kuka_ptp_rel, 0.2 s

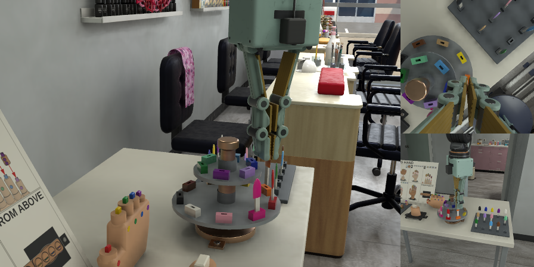R joints 15 28 125 0 26 35, 607 -153 984, 0 0 -100, -76 -65 0, 3. Torso joints 146. Camera 515 586 1215, 26 -93 -28, -96 -27 2

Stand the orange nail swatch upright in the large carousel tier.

PTP_REL {A1 -0.01, A2 0.68, A3 0.24, A4 0.00, A5 -0.90, A6 0.01}
GRIP(0.0)
